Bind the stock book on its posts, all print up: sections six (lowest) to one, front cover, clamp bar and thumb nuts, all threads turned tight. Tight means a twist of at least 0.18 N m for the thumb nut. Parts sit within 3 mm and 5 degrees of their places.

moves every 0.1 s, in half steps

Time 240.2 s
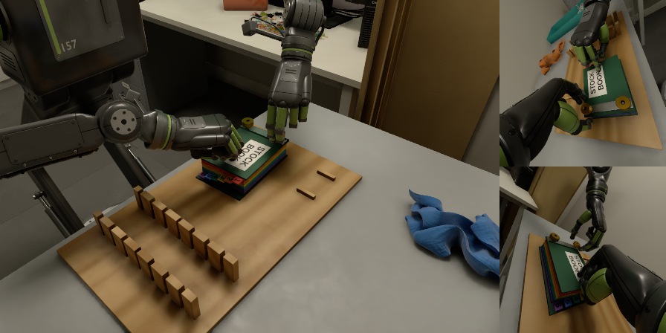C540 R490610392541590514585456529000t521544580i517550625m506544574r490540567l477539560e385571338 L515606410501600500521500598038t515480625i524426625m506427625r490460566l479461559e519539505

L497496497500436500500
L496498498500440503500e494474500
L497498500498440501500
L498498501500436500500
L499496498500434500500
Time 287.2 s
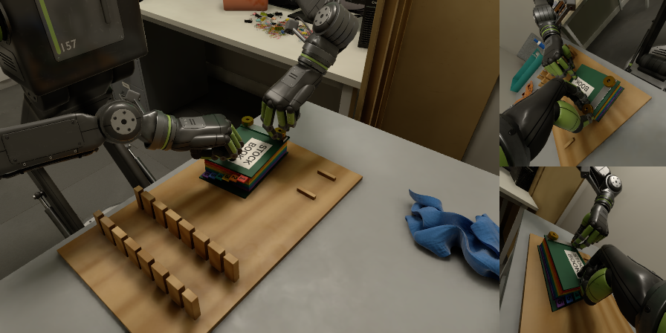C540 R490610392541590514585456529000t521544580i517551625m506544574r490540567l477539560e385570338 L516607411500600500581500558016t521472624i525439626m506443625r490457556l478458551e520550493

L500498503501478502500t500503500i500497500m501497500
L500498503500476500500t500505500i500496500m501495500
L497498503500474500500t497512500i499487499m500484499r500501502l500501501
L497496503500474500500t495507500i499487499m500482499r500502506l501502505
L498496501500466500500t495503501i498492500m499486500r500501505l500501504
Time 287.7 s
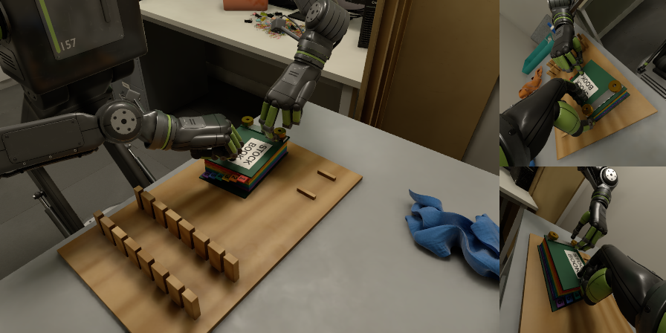C540 R490610392541590514585456529000t521544580i517551625m506544574r490540567l477539560e385570338 L516606411500600500565500576041t518482624i525425625m507425624r490459560l478460554e520549499

L498498501502454499500i499499500m499497500r500501503l500501503e496478532
L498498501502444499500t498498500i499502500m499503500r500500502l500500502
L497498503500438500500t499499500i500502500m500504501r500500502
Ri500501500 L497496503498434501500r500500502l501500502
L496498501500434500500r500500502
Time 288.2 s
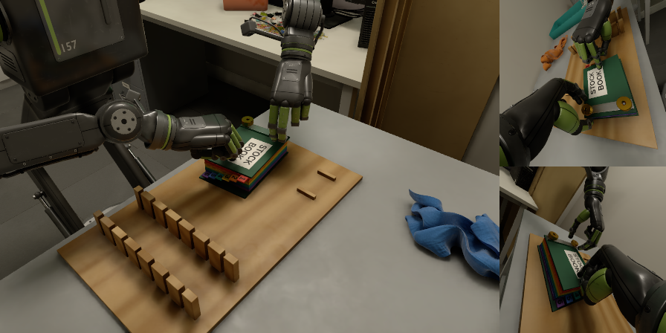C540 R490610392541590514585456529000t521544580i517551625m506544574r490540567l477539560e385570338 L516606412500600501516499599038t515480624i524426625m506427626r490459563l478460557e519542507

L497498500500440500500r500500502l500500502e494462505
L497498500500448500500r500500502l500500502
L498498501500460500500
L498498501500472500500r500501501
L500498500500484500500
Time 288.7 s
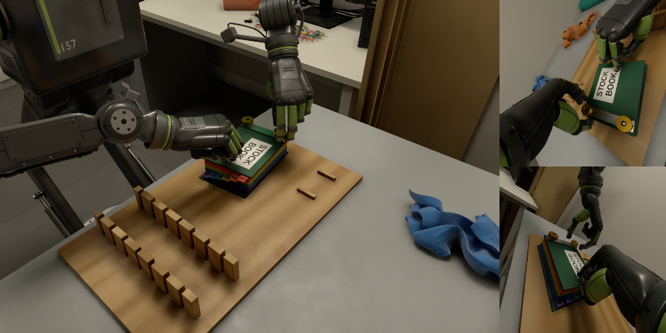C540 R490610392541590514585456529000t521544580i517551625m506544574r490540567l477539560e385570338 L516606412500600501478499598038t515480625i524426625m506427626r490460566l478460559e518536508

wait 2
Ri499501500
L497498500t500495500i500505500m500506500
L496500498
L494500500t500495500i500505500m500506500
Lt500495500i500505500m500506500
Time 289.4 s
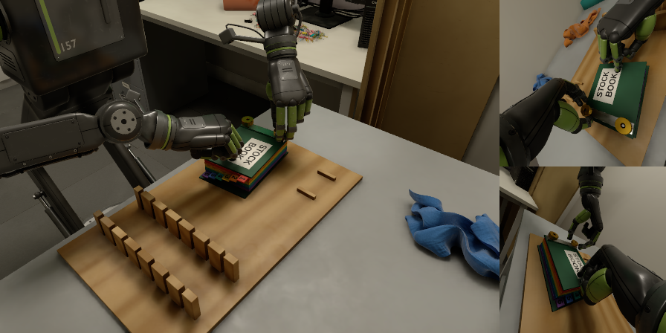C540 R490610392541590514585456529000t521544580i517551625m506544574r490540567l477539560e385570338 L515606412500600501477499597028t516475625i524431625m506432626r490460566l478460559e518536508

L497498500t499495500i500505500m500506500
Lt499495500i500505500m500506500
Lt500495500i500505500m500501499
Lt500500499i500505500
Li500506500
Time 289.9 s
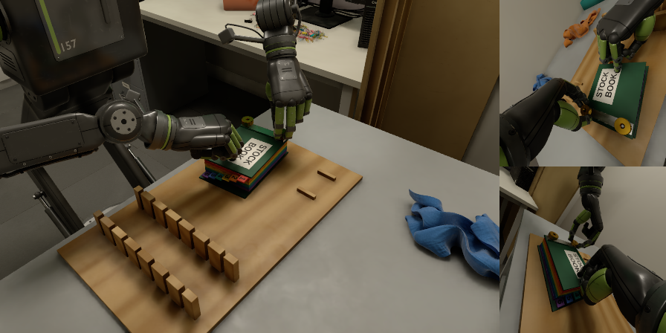C540 R490610392541590514585456529000t521544580i517551625m506544574r490540567l477539560e385570338 L515606412500600501477499597020t515471625i524438626m506435626r490460566l478460559e518536508

Lt501487496i499505498m500509497r500500499l501500499
Lt502477493i498509496m499514495r500500497l501500497
Lt502475492i498509496m499514495
L498498501498502501500i498510496r500500497
L498498501497508500500r500500497l500500498
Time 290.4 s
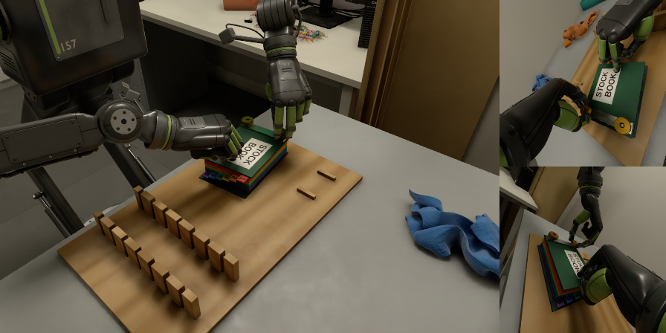C540 R490610392541590514585456529000t521544580i517551625m506544574r490540567l477539560e385570338 L515606412499600500478500598016t515469624i524439625m506437626r490460562l479460556e518537508

L500498500499516498500l500500498
L499498498500522500500r500500497l501499498
L497498500500526500500r500500497l501499498
L497498500500528500500
L497498500500526500500r500499498l500500498
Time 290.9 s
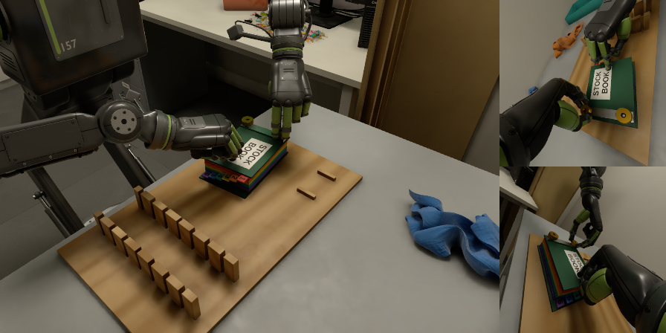C540 R490610392541590514585456529000t521544580i517551625m506544574r490540567l477539560e385570338 L515606412500600500500500600016t518469624i524439625m506437626r490460559l479459553e518538509

L497498500500516500500t499475491i498512496m500514494r500499498l500500498
Lt499472489i498513495m500515493
L497498500500502500500t499469487i497515495m500516493r499499499l500499499
Lt498469487r499499499
hold
Li498515494r500498499
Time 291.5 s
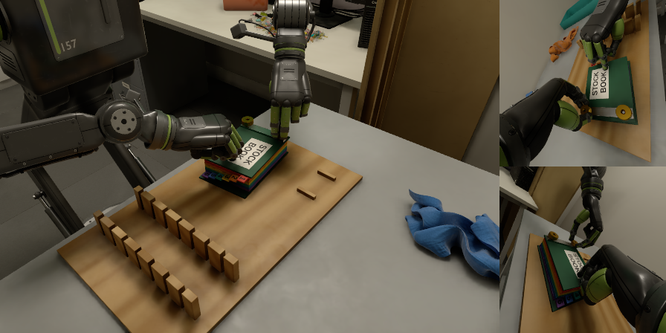C540 R490610392541590514585456529000t521544580i517551625m506544574r490540567l477539560e385570338 L515606412500600500505500600015t518469624i523439625m506438626r490459556l478459551e518539508

L498498501500508500500e500498500
L498498501500514500500e500500497
L498498501500520497500t497470487
L498498501500524497500
L498500501500526500500
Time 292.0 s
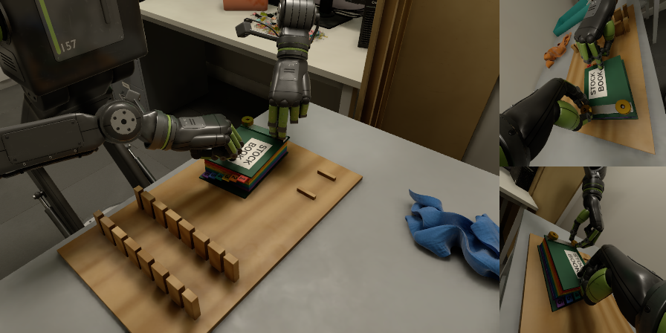C540 R490610392541590514585456529000t521544580i517551625m506544574r490540567l477539560e385570338 L515606412501600500518500598014t519468624i524439625m506438626r490457556l478458551e518540508

L498500501500524500500t494470487
L498498501500514500500
hold
L497500500500502500500t491471487
hold
hold
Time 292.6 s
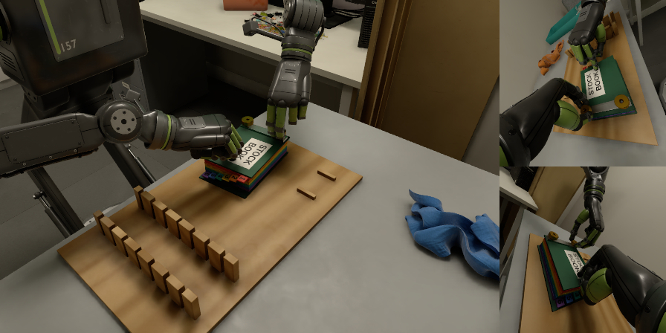C540 R490610392541590514585456529000t521544580i517551625m506544574r490540567l477539560e385570338 L515606412500600500528500596014t520468624i524439625m506439626r490457556l478458551e519542507

L498498501500508500500t490471487
L498498501500514500500
L498500501500518500500
L498500501500518500500t488471487
L500500500500512500500
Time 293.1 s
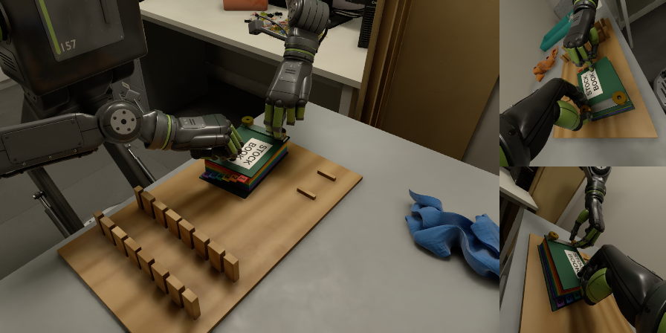C540 R490610392541590514585456529000t521544580i517551625m506544574r490540567l477539560e385570338 L515606412500600500539500592013t520467624i524441625m505438626r490457556l478458551e519544506

hold
Lt488471487i498512495m500516492
hold
L503498500500502500500
L503498500502506499500
Ri500500499 L502498499502512499500
L502500499500516500500
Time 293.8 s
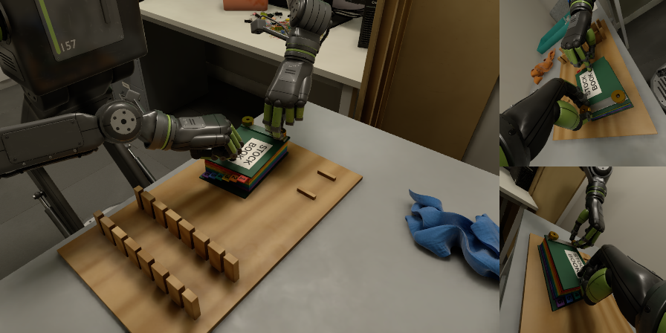C540 R490610392541590514585456529000t521544580i517551625m506544574r490540567l477539560e385570338 L515606412500600501544499590012t519467624i524441624m505437626r490457556l478458551e519545505

L503500500500518500500
L503498500500514500500
L502498499t489473487i498509496m500519491
hold
Lt493474488i498506498m500522490
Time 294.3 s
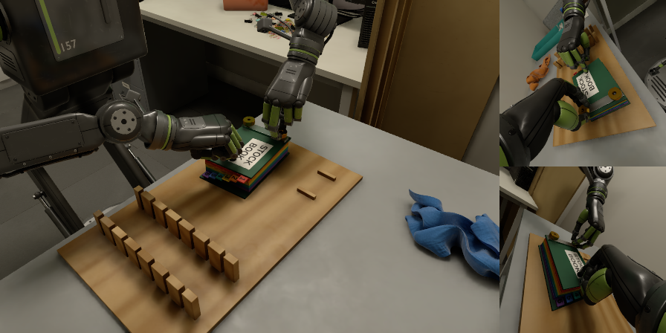C540 R490610392541590514585456529000t521544580i517551625m506544574r490540567l477539560e385570338 L515606413500600500552500586012t513466623i524445623m505435626r490457556l478458551e520546504

L499498498
Ri500499499
Lt497473488i499503499m498521490
hold
L502500499t500477491m497519492
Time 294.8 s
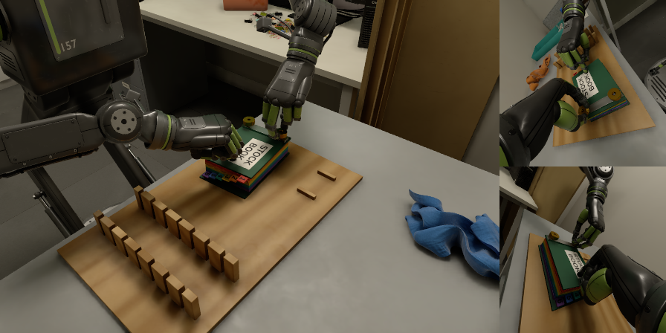C540 R490610392541590514585456529000t521544580i517551625m506544574r490540567l477539560e385570338 L514606413500600500552500586011t508466623i523447623m509434626r490457556l478458551e520546504

Ri500499499 L503500497500492500500t500490497i500501500m499508497
Ri500499499 L502502496499482498500t501502501i500499500m501500500
Ri500499499 L502502496499478498500t501504500i500497500m501498499
Ri500499499 L503502497497476500500t501506500i500494500m501496499
R497514497i500499499 L505500496497476500500t504515500i502483502m499488498r500501504l500501502
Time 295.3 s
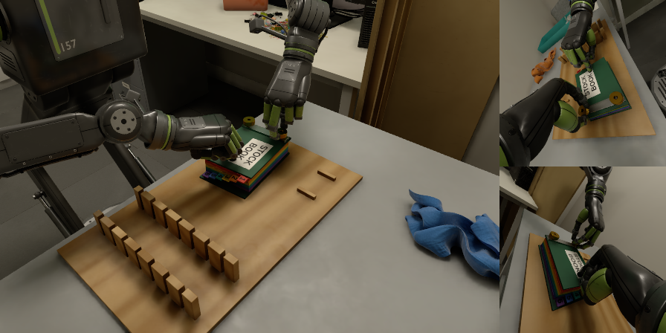C540 R490610392541590514585456529000t521544580i517551625m506544574r490540567l477539560e385570338 L514606413500600500539500592015t508470623i523447621m509431626r490457556l478458551e519545507

L505496496500478500500t505516501i502477503m499487498l500502505
Ri500499499 L502486496500480500500t505511501i502471503m498493499r500502507l500501504
Ri500499499 L499476498500480500500t503504501i499486501m498500500
Ri500499499 L497468500500480500500t502500501i499497501r500499503l500500502
L498466501500482500500i499504501r500500502e495474510
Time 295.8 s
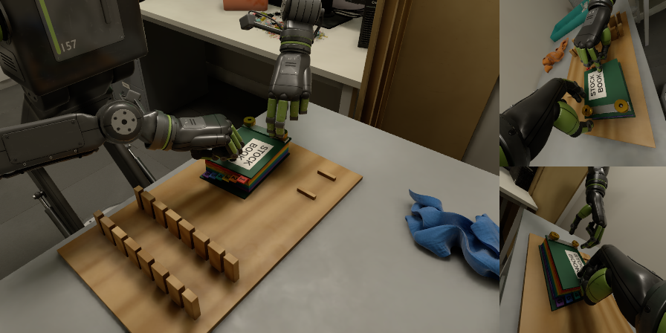C540 R490610391541590514585456529000t521544580i517551625m506544574r490540567l477539560e385570338 L515602412500600500521500598048t514484624i524419625m507422625r490459563l478460556e518541509

L498476501500488500500r500500502e495476504
Lr500501502l501500502e498490501
Lt501500500
hold
L499498498l500501501
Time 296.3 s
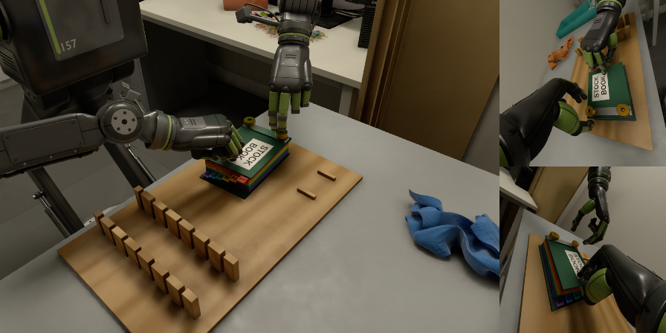C540 R490610392541590514585456529000t521544580i517550625m506544574r490540567l477539560e385570338 L515599412500600500516500599045t515483625i524423626m506423625r490459566l479460559e518538509

R493500495 L497482500
R491480492i500500499 L498464501
R487450488500502506500 L508444512
R483424483498504507500i500502500 L518432524
R477420477495510515500i500501500 L529436539
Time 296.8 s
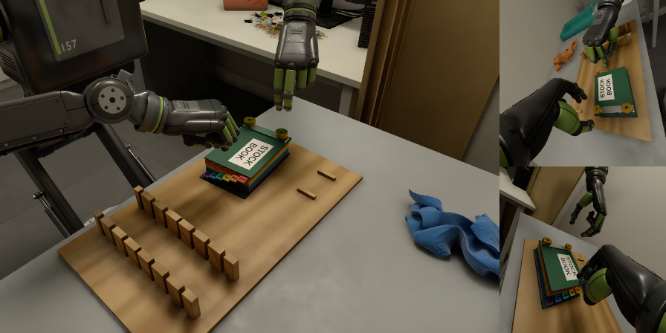C540 R487599388537592512588461527000t521544580i518546624m506544574r490540567l477539560e384562336 L518587416500600500516500599045t515483625i524423626m506423625r490459566l478461559e517536513

R474430473494514524500 L538450547
R475440471497514527500i500501500 L536466541
R476448473495514525500i500501500 L525476529e493494519
R482460476496512520500 L512486516
R486470483496508514500i500501500
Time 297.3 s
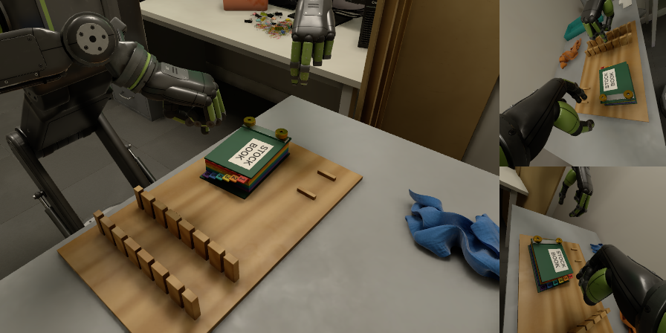C540 R481586381518598505597481517000t521543580i518545623m506544574r490540567l477539560e383545335 L525581424500600500516500599045t515483625i524423626m506423625r490459566l478461559e515535520

R491484492498504507500i499503501
R495494497
R497498500i499504501
R498498501500500500500i500502501
R498498501
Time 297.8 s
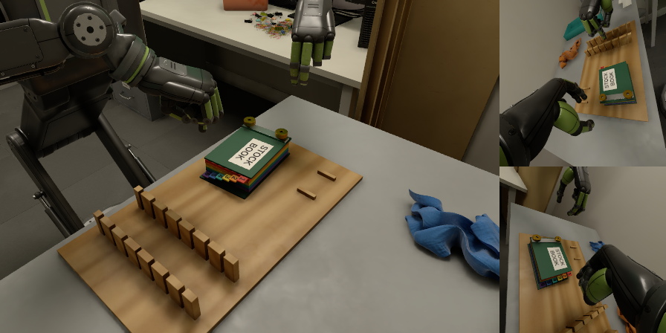C540 R480584380516599504597483516000t521544581i518546624m506544574r490540567l477539560e383543335 L525581424500600500516500599045t515483625i524423626m506423625r490459566l478461559e515535520

hold
hold
hold
hold
hold
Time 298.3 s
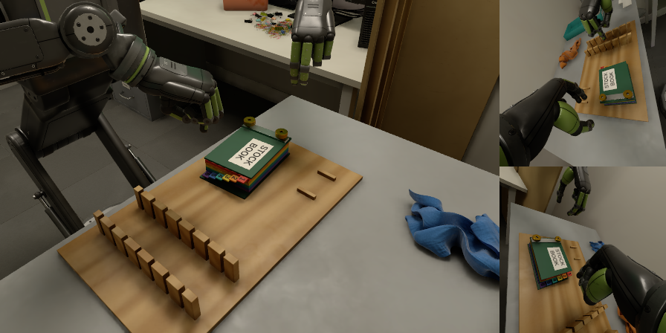C540 R480584380516599504597483516000t521544580i518548625m506544574r490540567l477539560e383543336 L525581424500600500516500599045t515483625i524423626m506423625r490459566l478461559e515535520

hold
hold
hold
hold
hold
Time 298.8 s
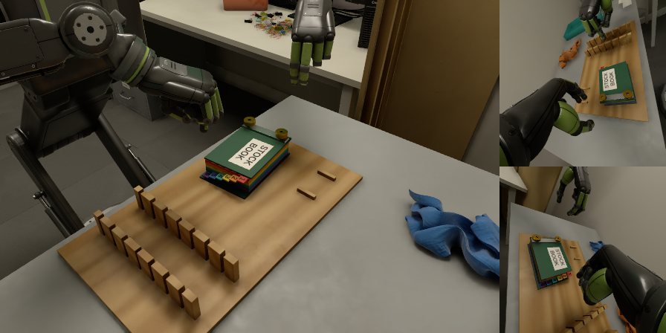C540 R480585380516599504597483516000t521544580i518548625m506544574r490540567l477539560e383543336 L525581424500600500516500599045t515483625i524423626m506423625r490459566l478461559e515535520

done
